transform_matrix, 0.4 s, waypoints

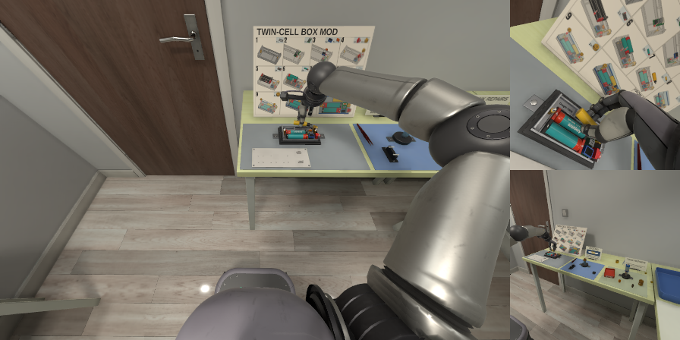R 613 -159 60, -14 2 -99, 97 -19 -15, 12, tips 13 26 105, 20 51 105, 6 51 105, -8 36 48. Base. Camera 123 -1 455, 58 1 -82, 1 -100 0
matrix: 0.191 0.971 -0.144 0.613 0.982 -0.190 0.024 -0.159 -0.004 -0.146 -0.989 0.060; gripper: 0.012; thumb: 0.013 0.026 0.105; index: 0.020 0.051 0.105; middle: 0.006 0.051 0.105; ring: -0.008 0.036 0.048
base: 0.000 0.000 0.000

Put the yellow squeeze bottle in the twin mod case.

matrix: -0.009 0.984 -0.177 0.629 1.000 0.008 -0.003 -0.172 -0.001 -0.177 -0.984 0.047; gripper: 0.000; thumb: 0.014 0.035 0.102; index: 0.019 0.048 0.105; middle: 0.005 0.047 0.103
